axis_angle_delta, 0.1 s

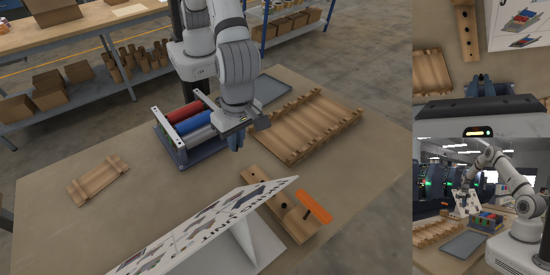R 677 -114 141, 0 0 -100, 19 -98 0, 12. Base. Camera 993 -272 552, -66 17 -73, 35 93 -9

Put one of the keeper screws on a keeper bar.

position: -3.1 -3.9 0.8; rotation: -0.46 0.89 0.02 0.2; gripper: 0.0
